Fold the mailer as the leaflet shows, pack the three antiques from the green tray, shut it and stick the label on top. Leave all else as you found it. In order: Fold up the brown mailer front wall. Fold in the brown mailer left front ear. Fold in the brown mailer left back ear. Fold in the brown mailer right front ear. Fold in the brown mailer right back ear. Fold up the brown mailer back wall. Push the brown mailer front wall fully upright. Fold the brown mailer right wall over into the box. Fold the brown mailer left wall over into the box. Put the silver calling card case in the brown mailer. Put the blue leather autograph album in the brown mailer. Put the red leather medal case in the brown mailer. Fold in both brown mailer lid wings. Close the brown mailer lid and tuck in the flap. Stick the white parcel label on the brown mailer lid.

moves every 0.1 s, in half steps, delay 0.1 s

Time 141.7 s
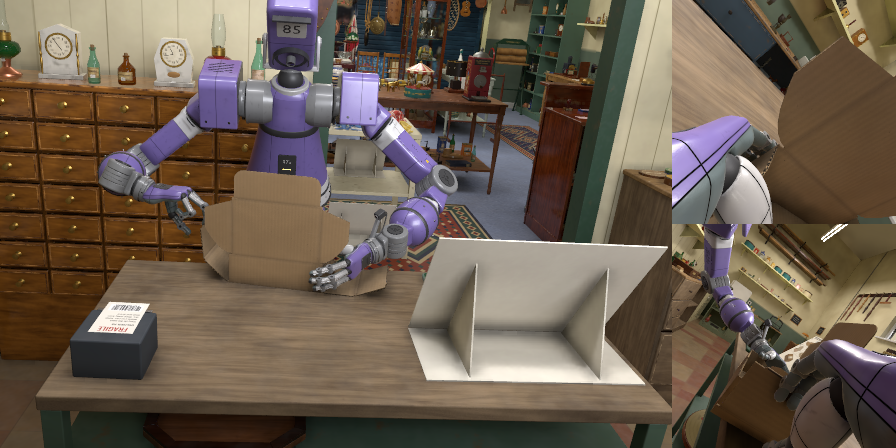C519 R427632603554584491583446485040t515519625i524574625m506575625r490540566e367617677 L498641583400510502500482598096t520526615i520392623m504387625r486382617e581614669

R573492492
R571498492500500502500
R565506491
R557516489502500508500
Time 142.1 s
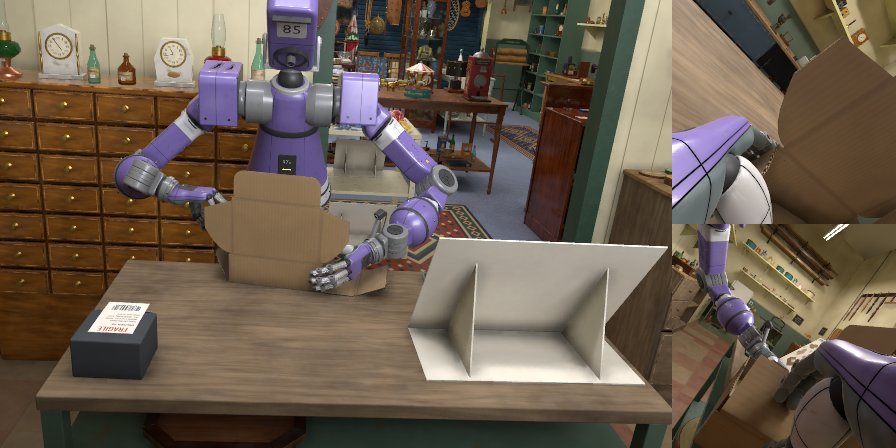C519 R442631601553585491584447486040t515519625i524574625m506575625r490540566e370620670 L498641583400510502500482598096t520526615i520392623m504387625r486382617e581614669

R549526488501500514500
R539530486503500520500
R533530488505500526500
R523522489504500532500
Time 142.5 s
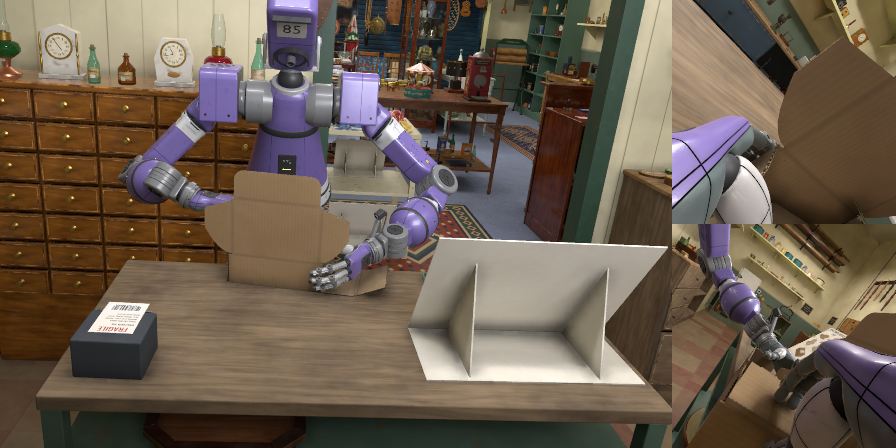C519 R452636599542590494589457485041t515519625i524575625m507575625r490540566e372621661 L498641583400510502500482598096t520526615i520392623m504387625r486382617e581614669

R516514495504500532500m500499500
R508506498503502520500
hold
R500502500
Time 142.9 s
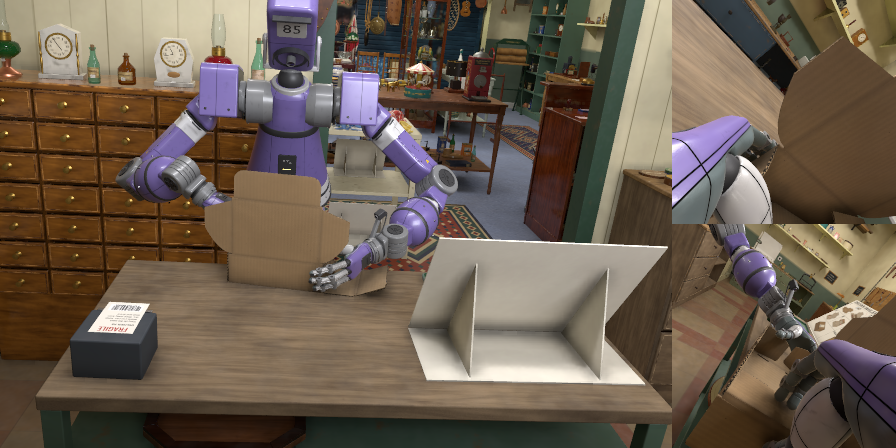C519 R454639598525597496595474484040t515519625i524575625m507574625r490540566e373620655 L498641583400510502500482598096t520526615i520392623m504387625r486382617e581614669

Rm499500501
Rt500504500i500497500m500501501
R498504500t500506500i500495500
R496504500500500502500t500502500i500495500
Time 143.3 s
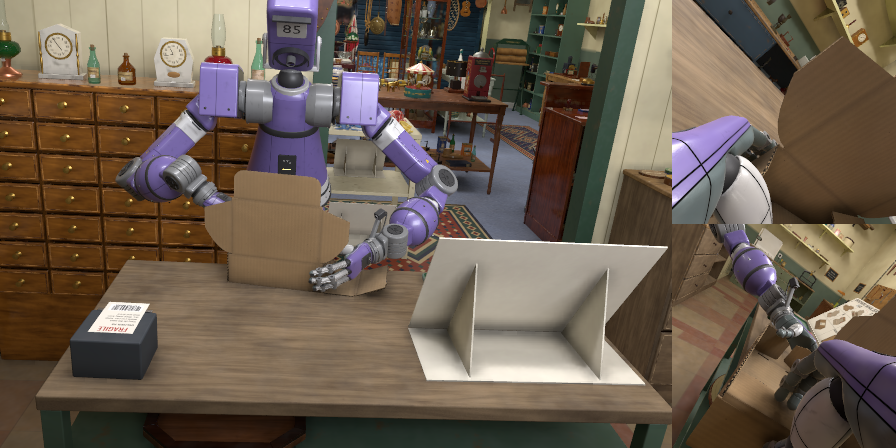C519 R454639598525597496595474484039t515520625i524573625m506575625r490540566e373620655 L498641583400510502500482598096t520526615i520392623m504387625r486382617e581614669

R494504500t500502499i500499500m500499500
R494504500502498502500t500507498i499496499m500495499r500500499
R492504500502498504500t500508498i499496499r500500498
R492502502
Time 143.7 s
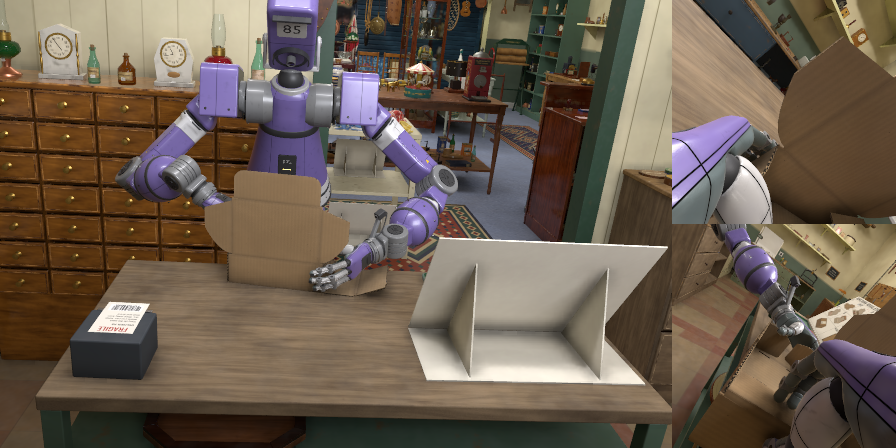C519 R453639598524597497596476484035t515524624i524572625m507575626r490540565e373619654 L498641583400510502500482598096t520526615i520392623m504387625r486382617e581614669

R494502502500500502500r500500498
R494504502500500502500i500496499m500496499
R496508500502500504500t500502500i500495499m500495499
R498510500502500506500
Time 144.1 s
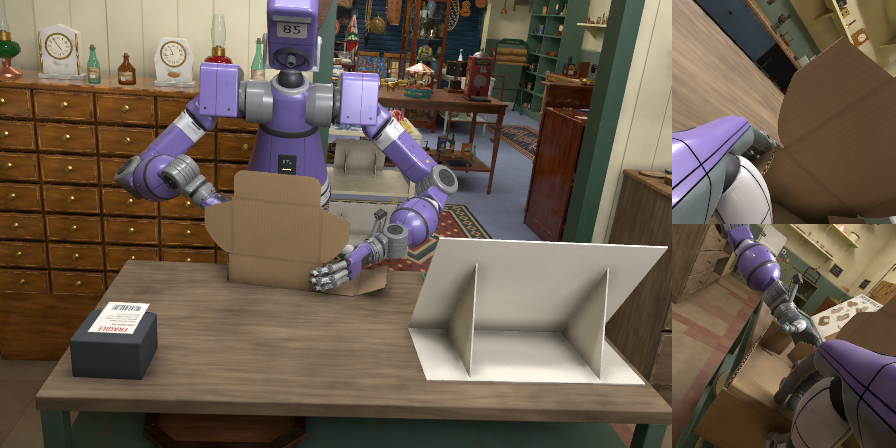C519 R452640598522597496596478484029t515528623i524571625m507573625r490540563e372619654 L498641583400510502500482598096t520526615i520392623m504387625r486382617e581614669

R500512500502500508500
R500514500502500508500t500502500
R500514500502500506500t500503500
R500514500500500506500
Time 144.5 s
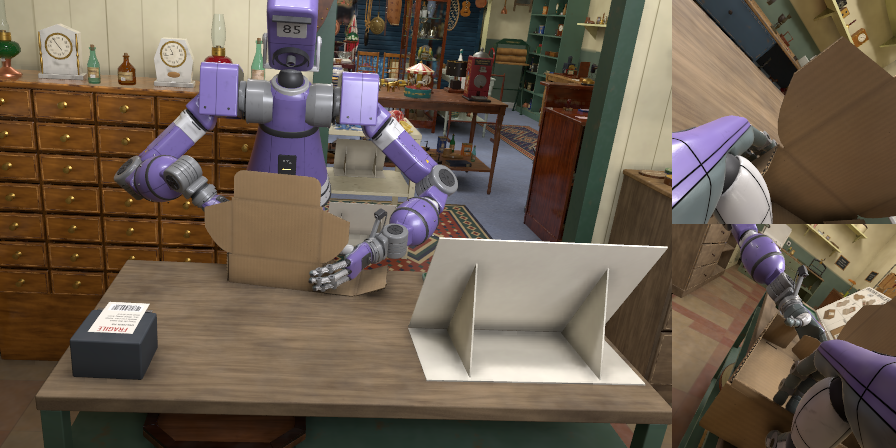C519 R451642598517599498597483484024t515530623i524568624m507570624r490540563e373619653 L498641583400510502500482598096t520526615i520392623m504387625r486382617e581614669

R498514500500500502500i500498500m500499500
R498514500498500494500t500502500i500497500m500498500
R496516500499500486500t500503499m500497500r500500499
R494516500499500484500t500504499i499496500
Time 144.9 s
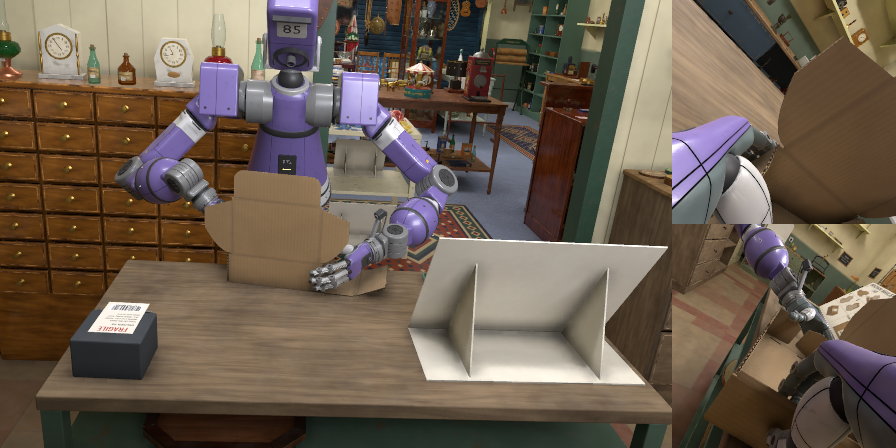C519 R451644598519598497597481484022t515531623i524567625m507569624r490541563e373619656 L498641583400510502500482598096t520526615i520392623m504387625r486382617e581614669

R494522500499500486500t501506499i499496500m500497500r500500499
R494526502499500490500t501507498i499495499m499497499
R494532502502502492500t501509498i500494499m499496499
R494536502504502494500t501510498m500495499r500499500
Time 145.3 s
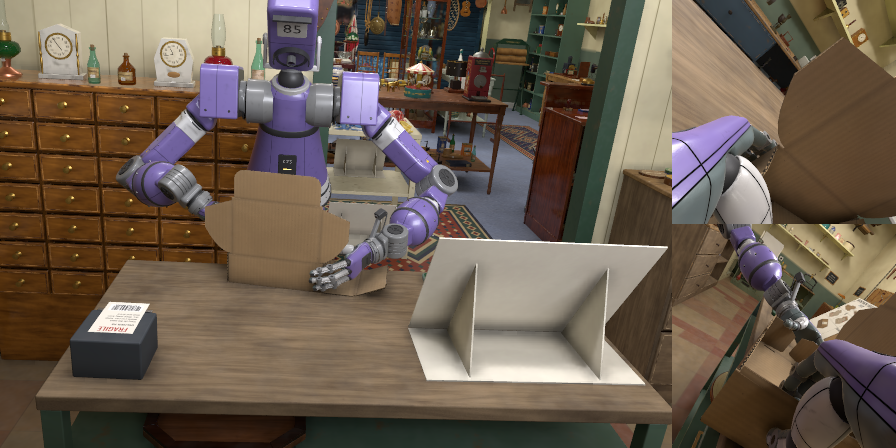C519 R451645598528596494595472486020t516532623i523566625m506567625r490543561e372620659 L499641583400510502500482598096t520526615i520392623m504387625r486382617e581614668

R498502498500500500500t501511497i499494498 L498502498500500500500
Rt501512497i499494499m500495499
Rt501512496i499491498m499493497r500499499
Rt501514496m499493497r500500499
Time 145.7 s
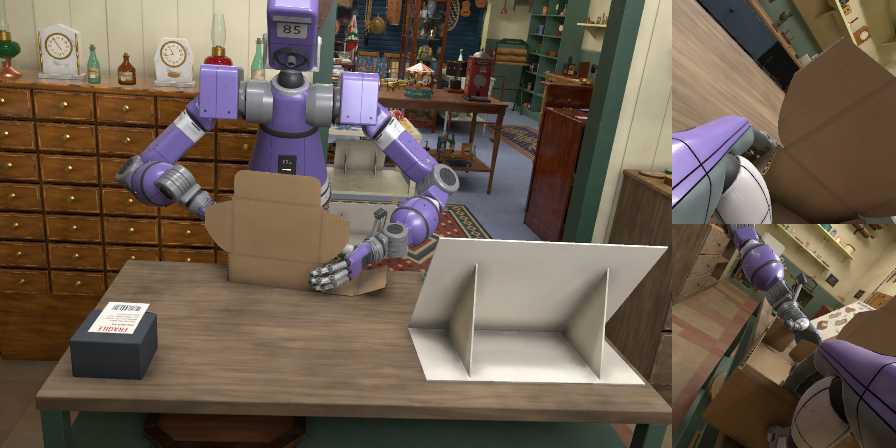C519 R451645598528596493595472486017t516533623i523565625m506566625r490542561e372620659 L498641583401510502500481598096t519526615i520393623m504387625r486382617e581613668

Rt501515495i499490497m500492497r500500498 L500502500i500504501
Rt501517494 Li500505502
Rt501518494m500492497 Li500506502
Rt501518494i498490497r500500499 Li500504502
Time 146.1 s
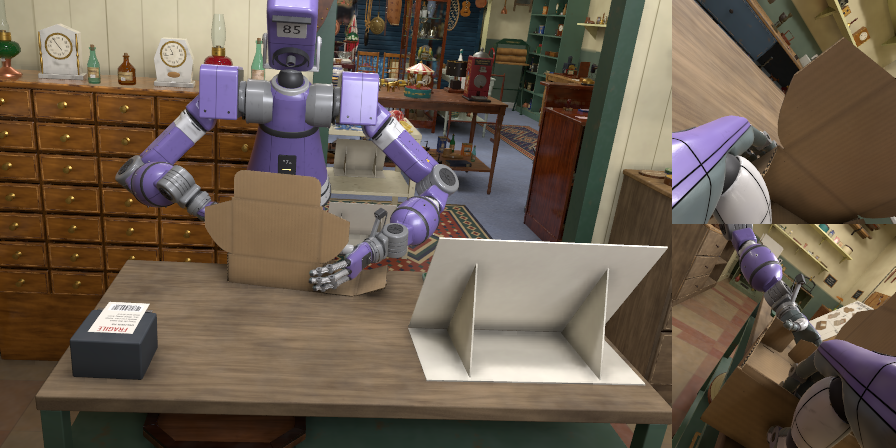C519 R451645598528596493595471486016t516534623i524564625m507565624r490542559e372620659 L499641583401510502500481598096t518526615i520393624m504387625r486382617e581613668

Rt502519493i498489497m499491497 Li500505502
R502500498t501513496i499493498m499494498 L498502502
R504498498502500502500t501503499i500499499m500499499 L498500502
R508494498504502504500t500499500i500501500m500501500r500500501
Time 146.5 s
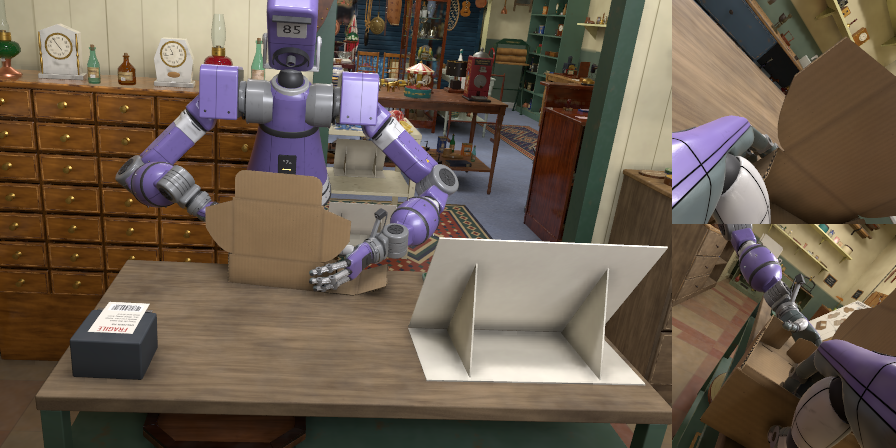C519 R451645598528596494595472486016t515534623i524564625m506565625r490543558e372620659 L499641583401510502500481598096t515526615i520397625m504387625r486382617e581614668

R508492498504502506500t501498500i500502500m501501500 L498496500
R508492498502500508500t501499500i500502500m500501500
R508492498504500506500t501500500i500503500m500502500
R506492496504502506500t501494500i500507500m500506500r500499501
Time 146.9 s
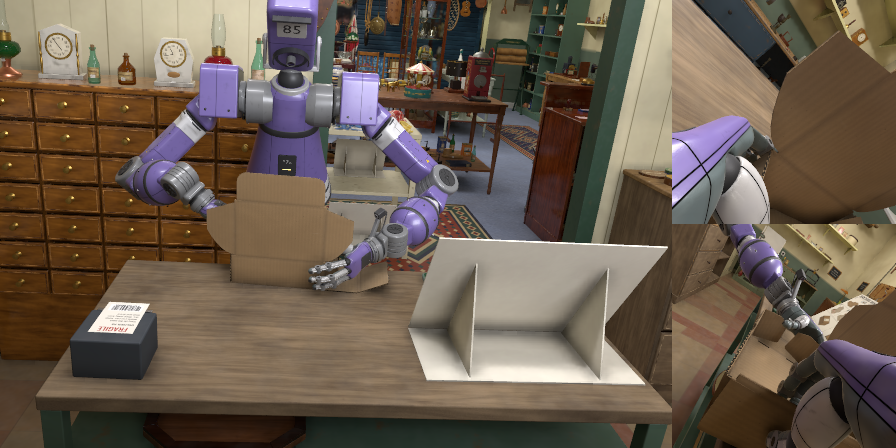C519 R453643598523597496596477485024t515528624i524567625m507568625r489543559e373619655 L498641583400510502500482598096t515526615i520398626m504387625r486382617e581614668

R506492498504502508500t501492500i500507500m500508500r500498504
R506492500t500492499m499508499r500499504
R504496500502500504500t500493500m499506500r500499505
Rt500497500
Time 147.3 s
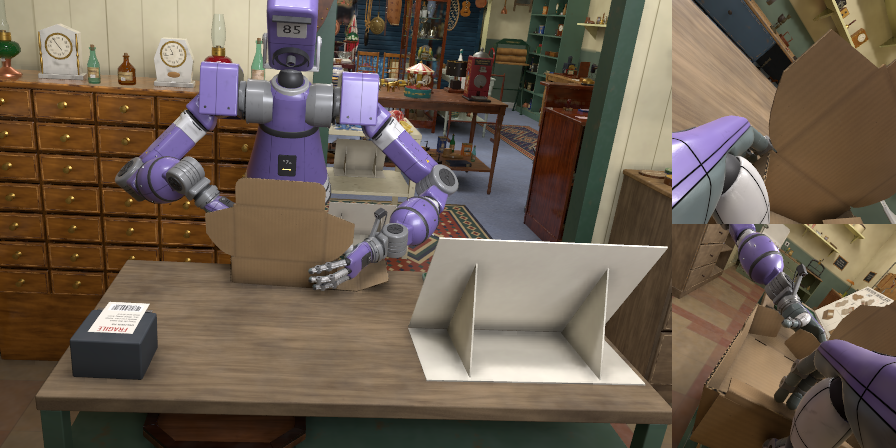C519 R454641597518598498597481483041t515519624i524574625m506577625r490541563e374619652 L498641583400509502500482598096t515526615i520398626m504387625r486382617e581614668

Rt500500501m500500501
Rt500502500m500496500
Li501491497m500488496r499490495
Rm500496500 Li501494498m500487495r497488493
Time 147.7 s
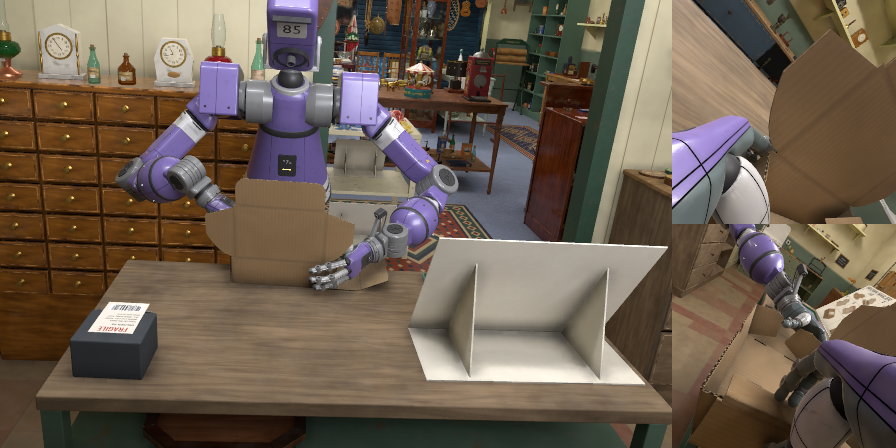C519 R454641597518598498597482483043t515518624i524574625m506578625r490541566e374619652 L498641583400509502500482598096t515526615i520398626m504387625r486382617e581614668

Rt500502500m500499500 Li503495498m500487495r497488493
Rt500507499i499497500m500497499r500500499 Li503495498m500487494r498489492
Rr500500497 Li502495498m500488493r499489491
Rt500507499m500496499 Lm500488492r499489491
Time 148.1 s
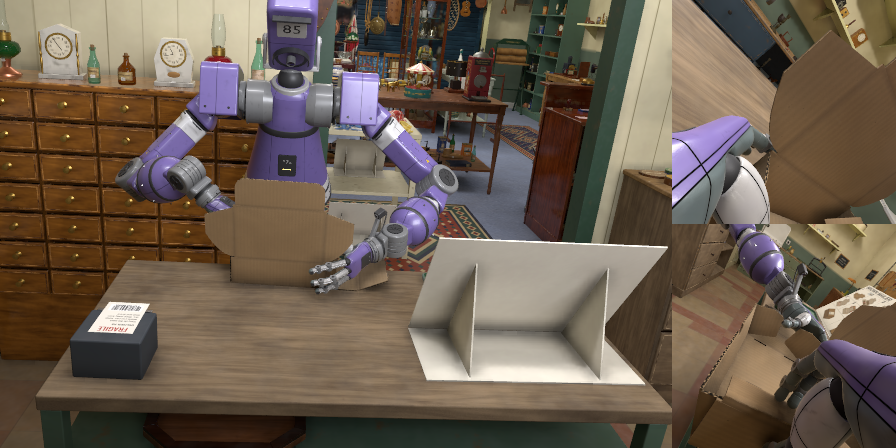C519 R454642597518598498597482483040t515520624i523573625m506577625r490541565e374619652 L498641583400509502500482598096t515526615i523393624m504368618r483366608e581614668

Ri500497500r500500497 Li501495498m500489492r499491492
Rr500500497 Li501495497r499495494
Li501495497m500495496
Rt500504500i500499500m500498500r500501498 Li500495497m500496497r500497496
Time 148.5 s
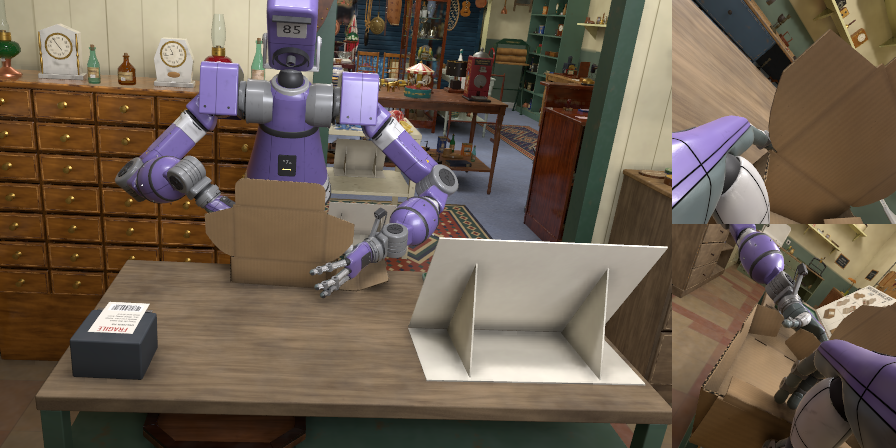C519 R454642597518598498597482483038t515521624i523572625m506576625r490541561e374619652 L498641583400510502500482598096t515526615i524387621m504356609r482356599e581614668

Rt500502500m500499500 Lr500496495
Ri500500499
Rt500501500r500500502 Li501495497m500497498r500496495
Li501495497
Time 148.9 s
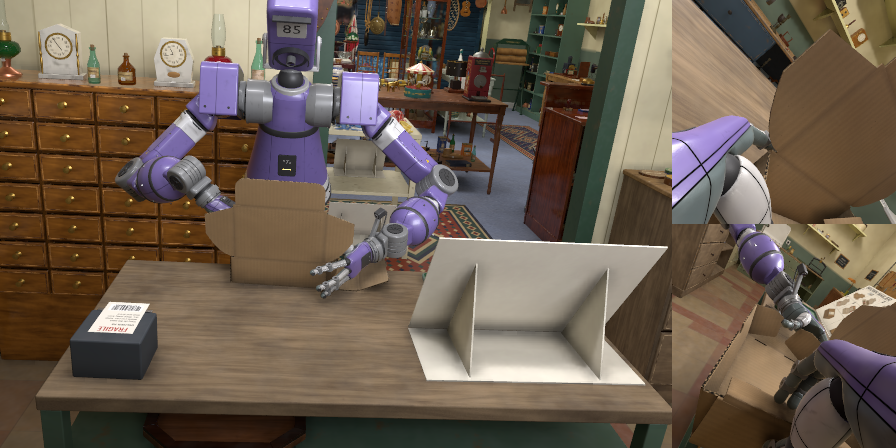C519 R454641597518598498597482483038t515521624i523572625m506576625r490542560e374619652 L498641583400510502500482598096t515526615i524386621m504352606r482355597e581614668

Rt500501500i500501501r500499503 Lm500497498r500498497
Rt500501500 L502500500i500495497m500497498
Rr500499502 Li500495497m500497497r500501502
Li500495497m500498498r500503503
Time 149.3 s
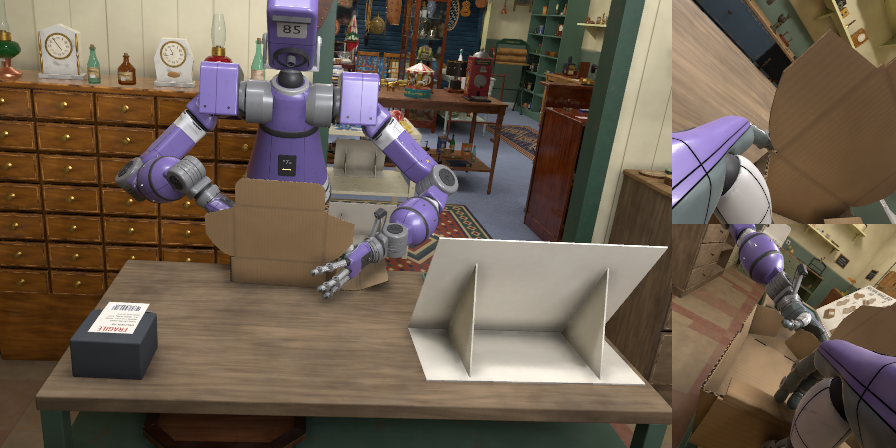C519 R454641597518598498597482483039t515520624i523573626m506576625r490541563e374619652 L498641583400509502500482598096t515526615i524385620m504348603r482352594e581614669

Rt500501500m500499500 Li501495497
Rr500500501 Li501495497r500499498
Rm500500501 Li501495497r499496495
L503490510i500495497r499496495
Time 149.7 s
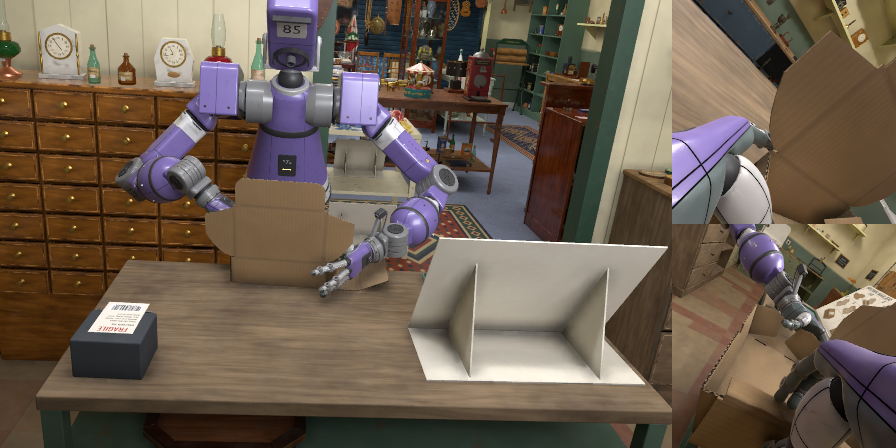C519 R454641597518598498597482483039t515520624i523573626m506576625r490540564e374619652 L499641583400510502500482598096t515526615i524384620m504346602r483357600e581614669

L509476524502500498500i500495497r499496495e519480521
Rm500499500 L516476541i500495497
Rm500499499 L519488557i501495497r500498497
R500502500500500500500t500501500 L516502549i501495497r500500499
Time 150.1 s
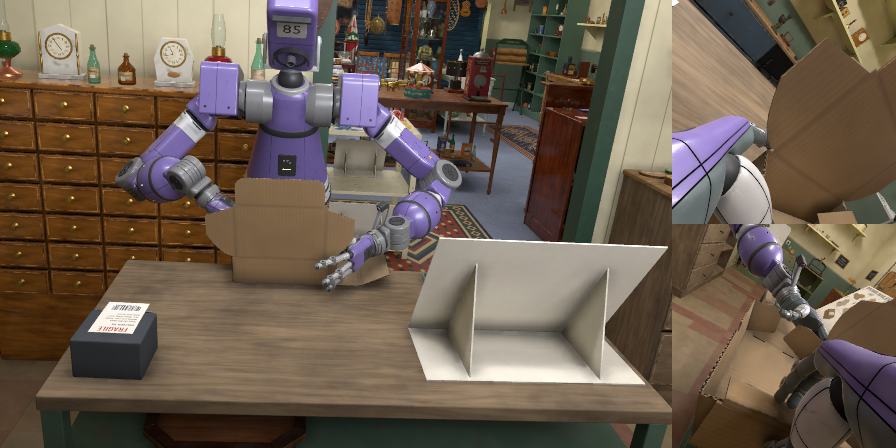C519 R454641597518598498597482484040t514520625i523573626m507577626r490540564e374619652 L501637589401511502500481598096t515526615i524382618m504346602r482352594e585609676

Rt501501500 L505510522i502495497r500501501
L500512502i502495497r500503503
L499508490i502495497
L499506486i501495497
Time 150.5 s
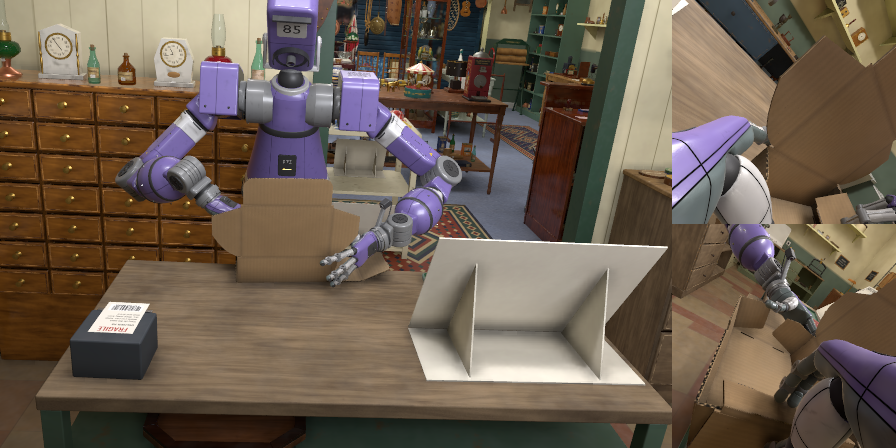C519 R454642597518598498597482484041t514519625i523573626m507578625r490540564e374619652 L502639594401510502500481598096t515526615i526376615m504346602r482354596e585610679

L501506486i500495496
L501508486i499495496
Rr500500501 L499508486i499495496
Li500494495
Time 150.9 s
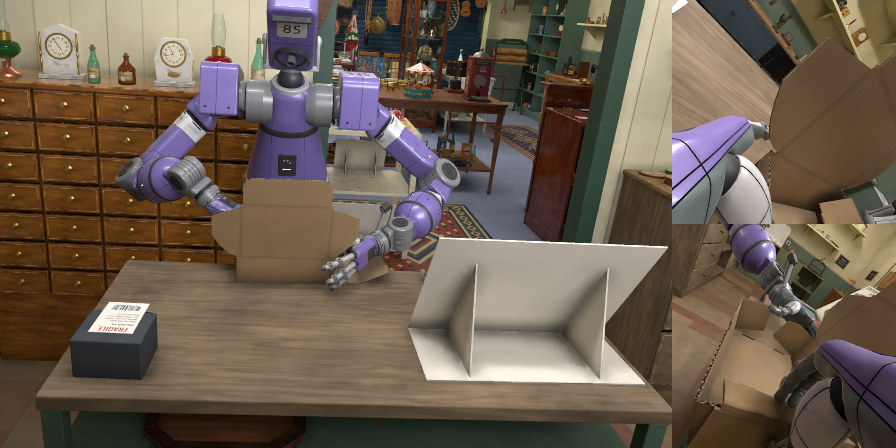C519 R454642597518598498597482484041t515519625i523573626m506578625r490540564e374619652 L502640591401510502500481598096t515526615i526371611m504346602r482356597e583612676

L500500496i500495495
Li501495495
Li501494494
Li501493492
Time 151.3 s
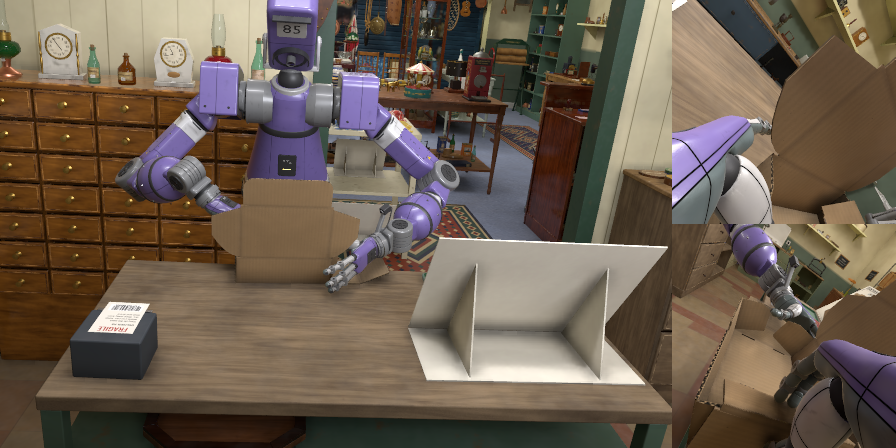C519 R454642597518598498597482484041t515519625i523573626m506578625r490540565e374619652 L502641590401510502500481598096t515526615i526364605m504346602r482356597e583612676

L502504500496500496500i501493493
L506508498491500488500
L508512496485500483500i500498498
L508512496483502483500i500499499
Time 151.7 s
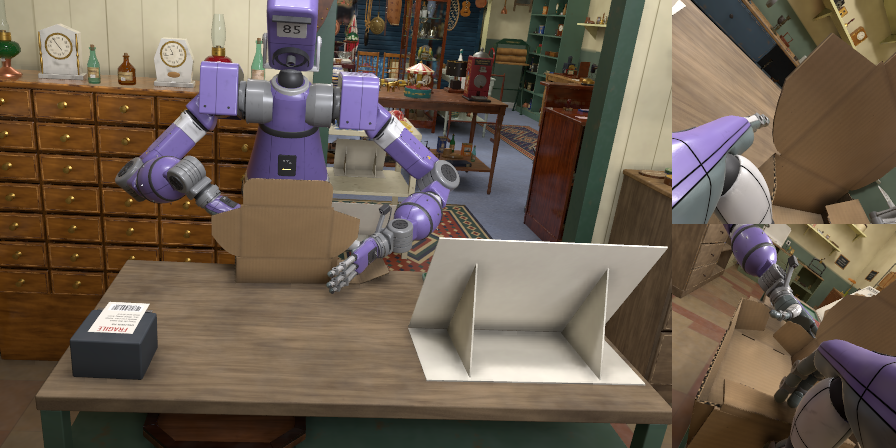C519 R454642597518598498597482484041t515519625i523573626m506577625r490540565e374619652 L503642589401516501499485599096t515526615i527356597m504346602r482356597e583612676

L506512494489502487500i500499498
L507510488i500500499
R501502488 L503506476i500499498
R501502472500502500500 L502502464500502500500i500496495
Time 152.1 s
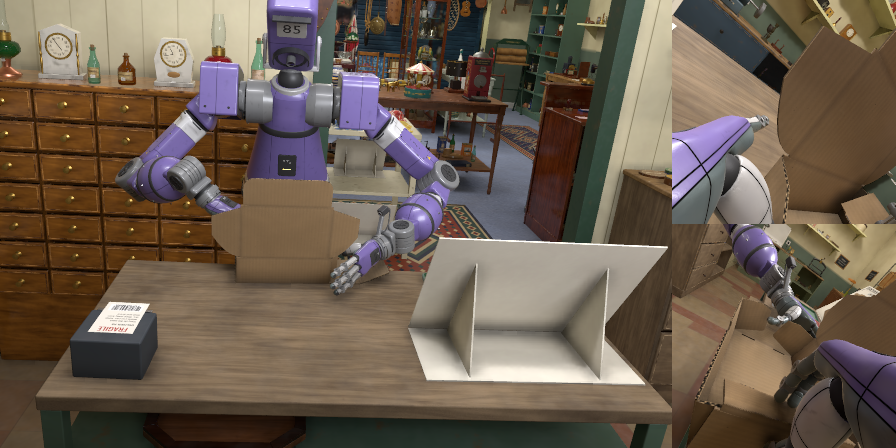C519 R454642597518598498597482484041t515519625i523573626m506577625r490540565e374619651 L505645587403523501499492600096t515526615i527358599m504346602r482356597e582613675

R502500462500504500500 L500502456500504500500i500496495
R502500460500504500500 L500502454i500496495e488504455
R500502460500504500500 L500500454500502500500i500500499
R500502460500504500500 L500500454500502500500i500501501
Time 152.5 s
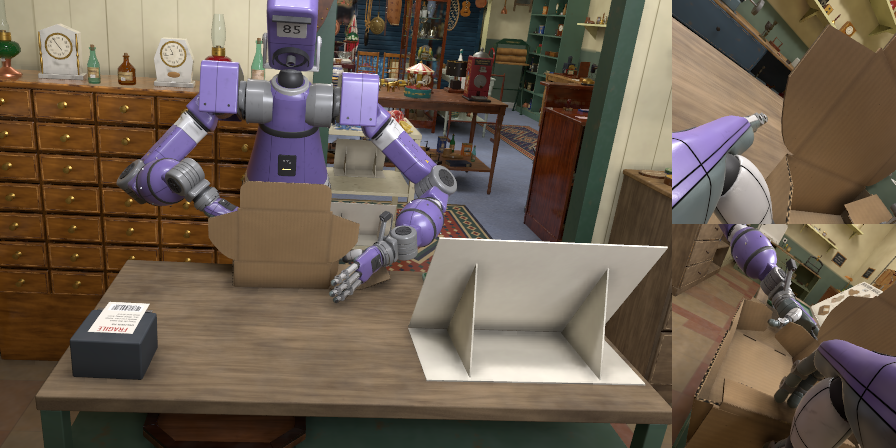C519 R454642590518598498597482481041t515519625i523573626m506577625r490540565e378619646 L505645578403523503501492600096t515526615i527354593m504346602r482356597e579615666

R502502460500504500500 L498502454500504500500i500502502
R502500460 L500500454i500502502
R502500460500504500500 L500500454500502500500i500502502
R502502460 L500500454500504498500
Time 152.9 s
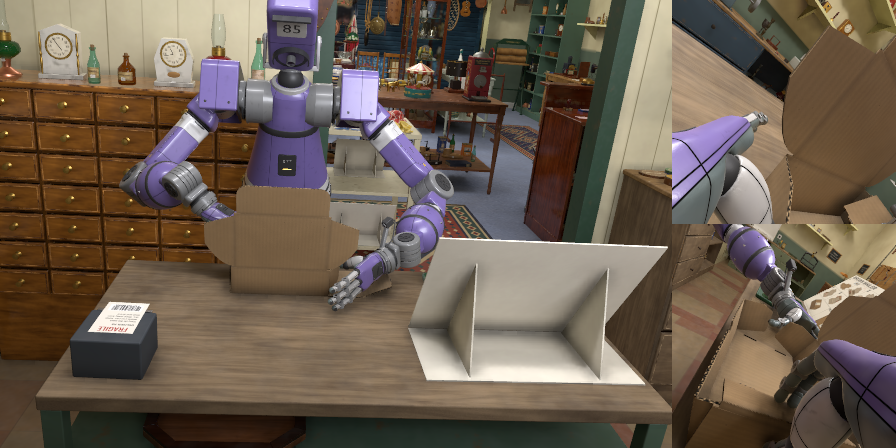C519 R454642581518598498596482479041t515519625i523573626m506577625r490540565e381619641 L505645569403522505504492600096t515526615i527356596m504346602r482356597e575617657

R501502472498504500500 L500500468
L501500486
hold
hold
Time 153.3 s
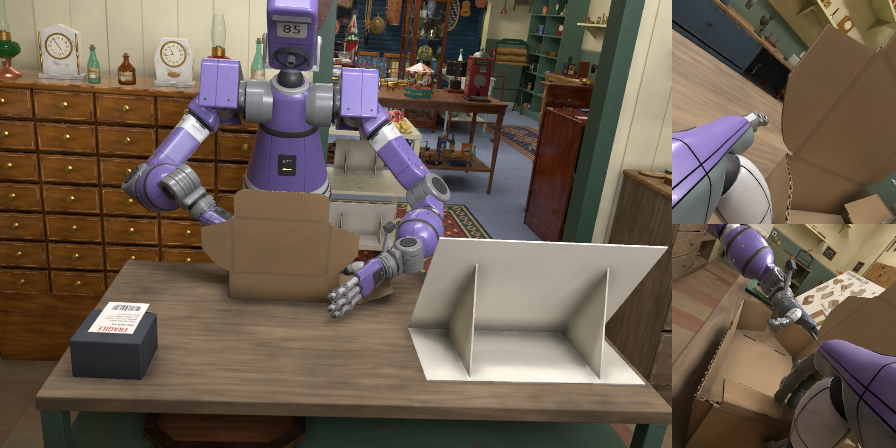C519 R455642576518598496596481477041t515519625i523573626m506577625r490540565e383619639 L505645563403523507506492600096t515526615i527357597m504346602r482356597e573617653

L510470505
L523444511500498502500
L543444530492496504500
L555460551486492505500e540484570
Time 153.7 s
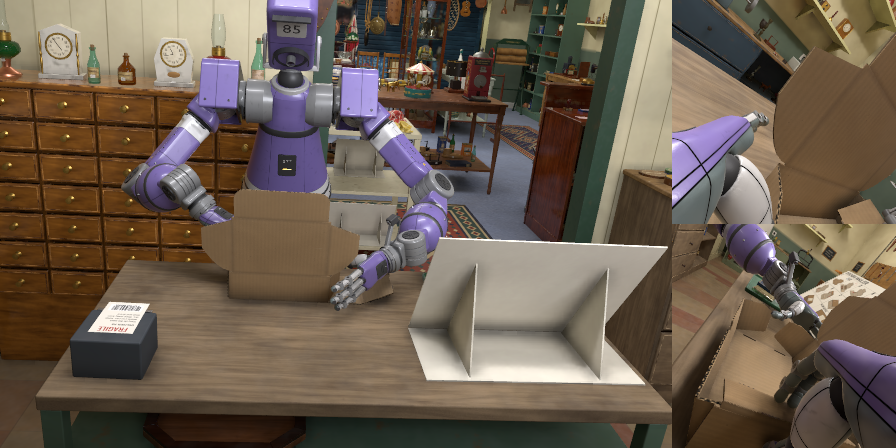C519 R455642576518598496596481477041t515519625i523573626m506577625r490540565e382619639 L508637565403523506504493600096t515526615i527357597m504346602r482356597e579613658

R500500500 L561474563482492507500
L561478563482492507500e511510591
L538488540488494505500
L515498517
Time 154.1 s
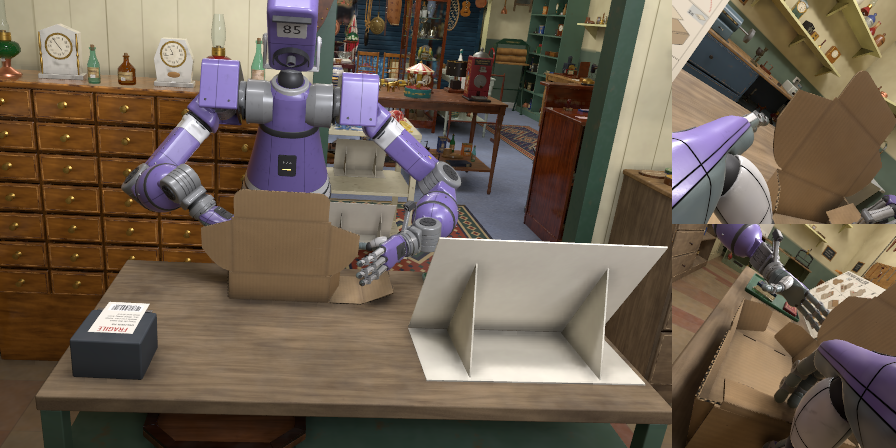C519 R455642576518598496596481477041t515519625i523573626m506577625r490540565e382619639 L520631577402520497498506600096t515526615i527357597m504346602r482356597e583613674

hold
hold
L500500500t500501499
Lt500500501i500504506m500502503r500501502
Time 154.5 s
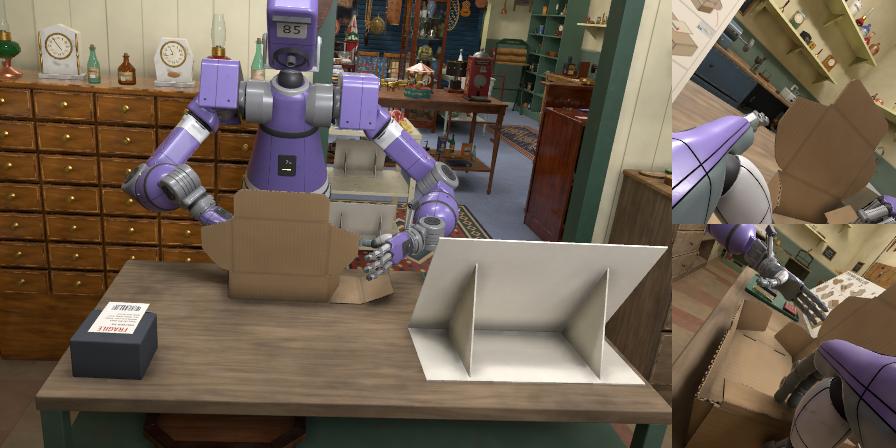C519 R455642576518598496596481477041t515519625i523573626m506577625r490540565e382619639 L521631578402518496498507600096t515526614i527357597m504346602r482356597e582613675

Lt500496504i499512513m501511510r501521516
Lt501491507i498528523m502524518r504574519
Lt500489506i498528520m502539519r507599484
Lt503491505m501536513r507579455
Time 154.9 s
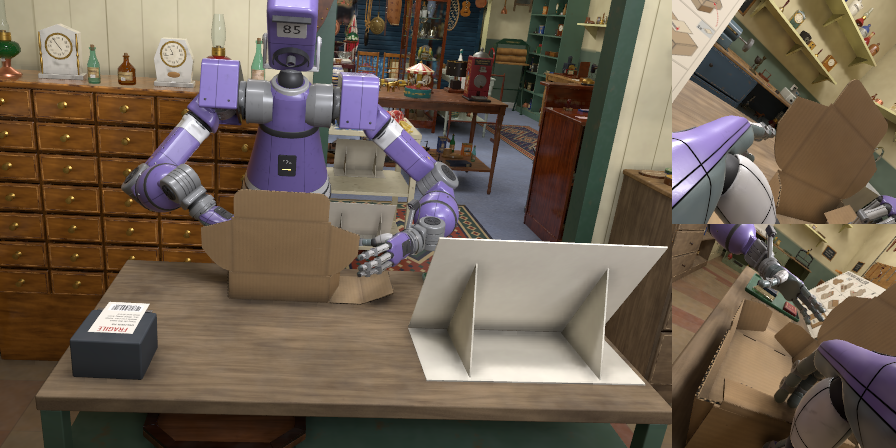C519 R455642576518598496596481477041t515519625i523573626m506577625r490540565e382619639 L521631578402518497498507600096t515518621i525381618m506370620r486426616e582613675

Lt500494503i499512506r504534453
Li499508503
Lr500501493
L496500500r500500496
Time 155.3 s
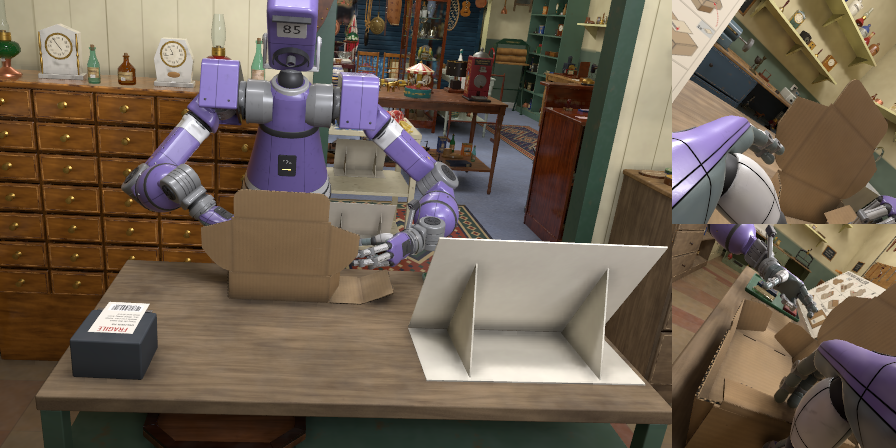C519 R455642576518598496596481477041t515519625i523573626m506577625r490540565e382619639 L521631578402518497498507600096t516513623i524394624m506393625r490460569e582613675

L474504499
L452508500i500501501
L440510499500502502500r500500499
L444510499i500500501
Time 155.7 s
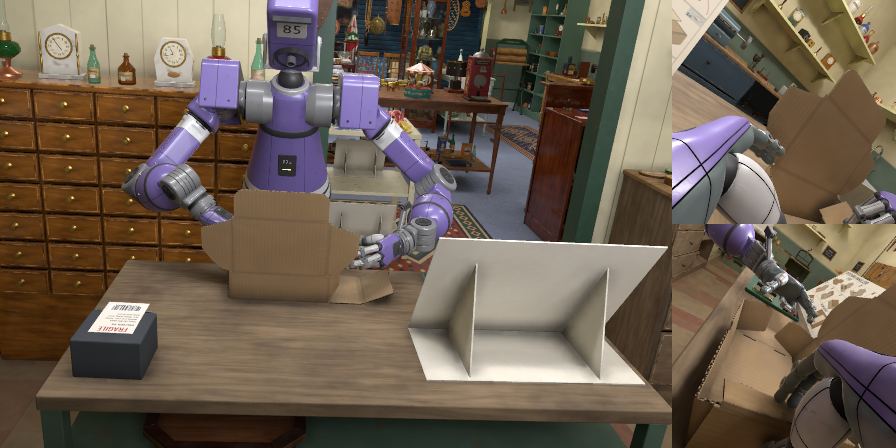C519 R455642576518598496596481477041t515519625i523573626m506577625r490540565e382619639 L513633577402518497498507600096t515512623i524395624m506393625r490460567e580616673

L460516500
L478516501
L492510500
L498504500
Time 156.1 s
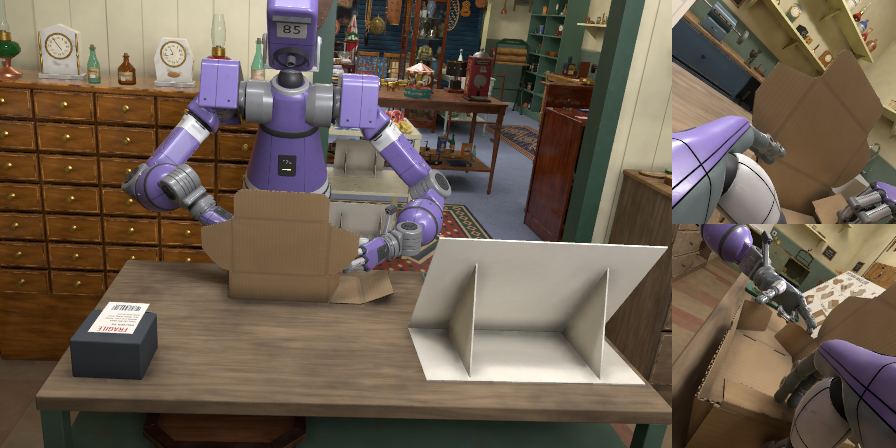C519 R455642576518598496596481477041t515519625i523573626m506577625r490540565e382619639 L507635577402517498499507600096t515512623i524396625m506393625r490460566e577619672

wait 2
L500502498t500495501i500505500m500506500
L500504498t500489501i500511500m500511500
L500504498t499489501i500510500m500512500
Lt499488500i500506499m500512500
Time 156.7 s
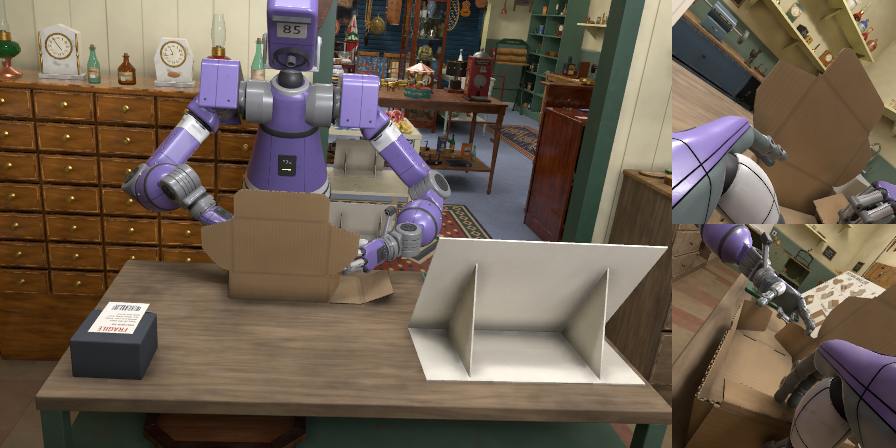C519 R455642576518598496596481477041t515519625i523573626m506577625r490540565e382619639 L507636577402517497499507600087t516505624i523405627m506401625r490460566e577619672

L500502500t499495500m500505500
L500504500t500495500i500504500m500505500
L500504500500500500500t500496500i500501500m499502500
Lt499492500i500503500m499504500r500500498
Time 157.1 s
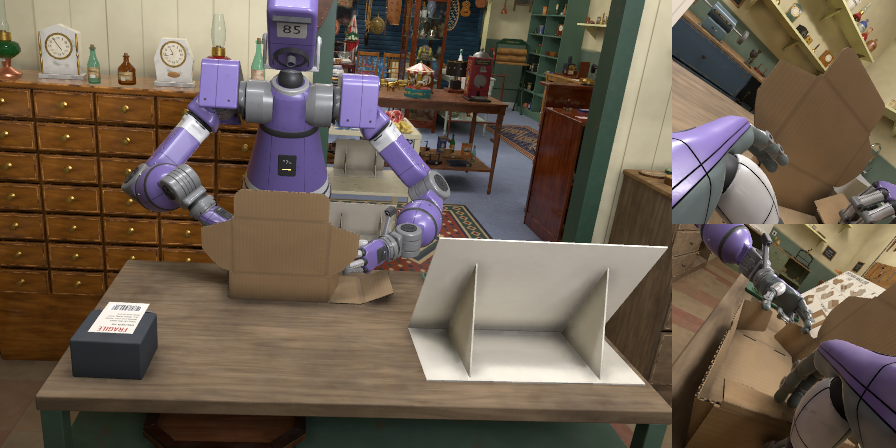C519 R455642576518598496596481477041t515519625i523573626m506577625r490540565e382619639 L507636577402518497499507600074t516497624i523409626m507407625r490460566e576620672

Lt499488500i500504500m499507500r500500497
L498504502t499488500i500506500m499508500
Lt499494500i500505500r500500497
L500504502t500501500i500502500r500500497
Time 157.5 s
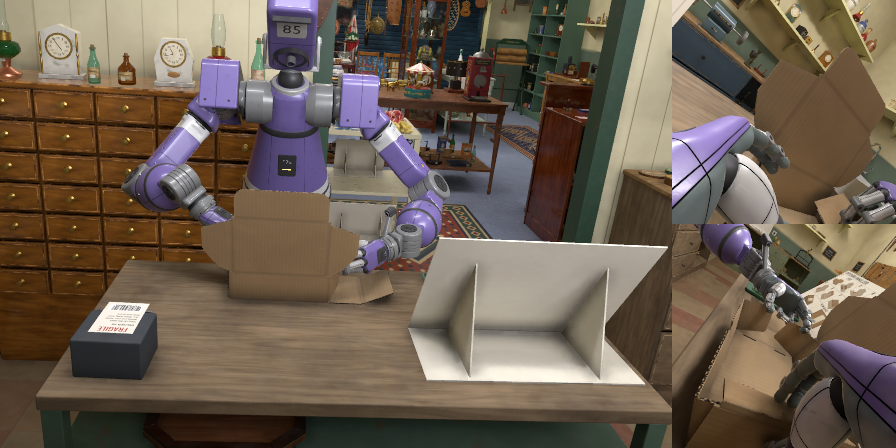C519 R455642576518598496596481477041t515519625i523573626m506577625r490540565e382619639 L507636577402518497499507600057t516485624i523414626m507412625r490460563e576620672

L500504500t499505500i500499500m499502500
L500506500t499506500i500498500m499501500r500499498
Lt499506500i500498500m499500500
Li500498500r500499501
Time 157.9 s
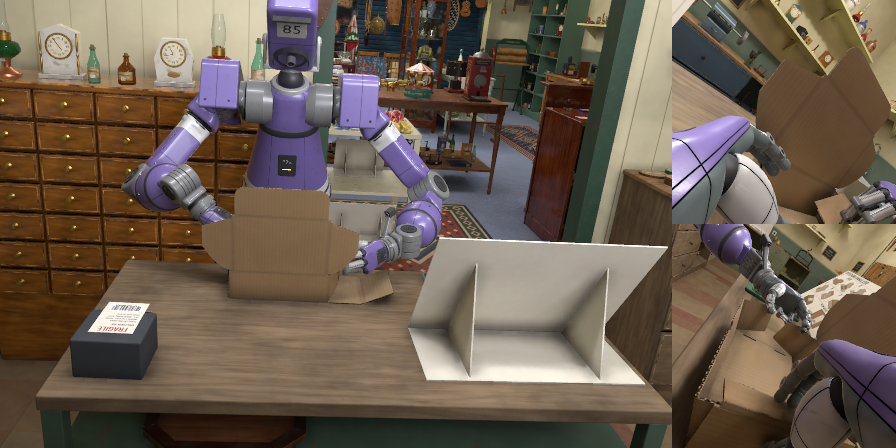C519 R455642576518598496596482477041t515519625i523573626m506577625r490540565e382619639 L507636577402517497499507600059t516488625i523414626m508413625r490459560e576620672

Lt499505500m499500500r500500502
Lr500500503
Lt499503500m498500500
Li500499500r500500502
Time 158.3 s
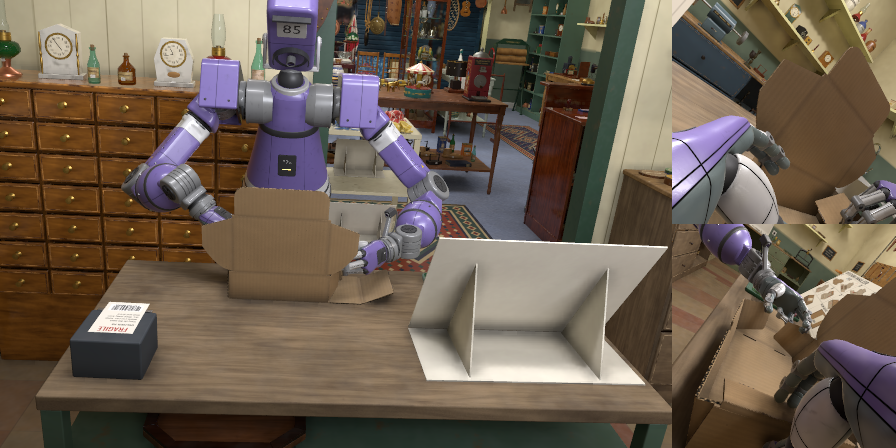C519 R455642576518598496596481477041t515519625i523573626m506577625r490540565e382619639 L507637577402518497499507600065t516492625i523413626m508412625r490459562e576620672

hold
hold
L500492502r500501501
L500484502t499505500i500495500m498497501
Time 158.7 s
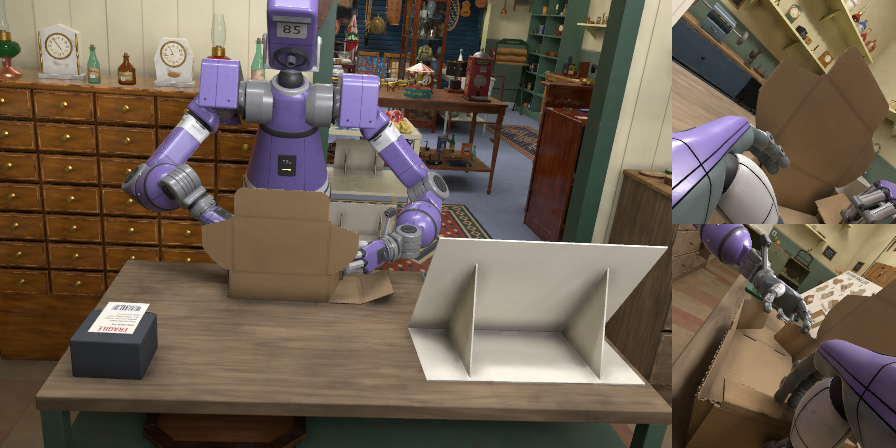C519 R455642576518598496596482477041t515519625i523573626m506577625r490540565e382619639 L507636577402518497499508600067t515494625i523412626m508411625r490459564e576620672

L502486500500500502500t500513500i500488500m499489501r500500502
L504494500500500506500t500517498i500487499m500484500
L504500500500500506500t500514498i500491499m500486499r500500501
L504500500500500506500i500495499
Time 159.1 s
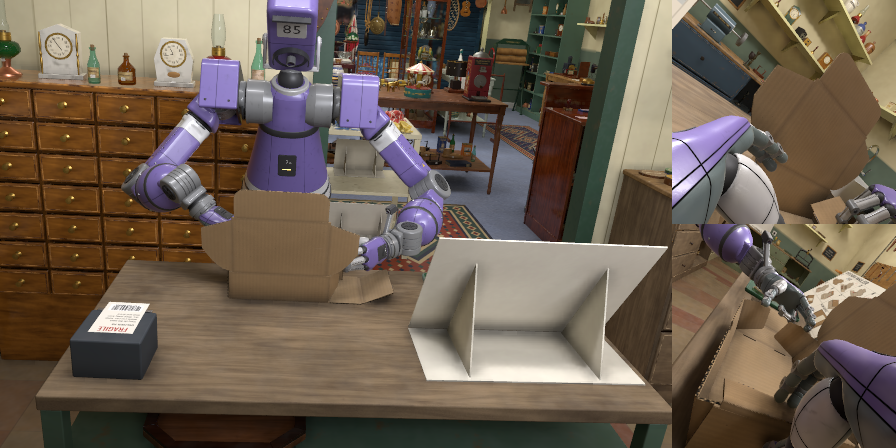C519 R455642576518598496596481477041t515519625i523573626m506577625r490540565e382619639 L507634577401515497498507600093t515507624i523400625m506398626r490459566e576620672

L504500502500500506500i500496500
L504500502500500506500i500497499
L504500502500500506500
L504502500502500506500
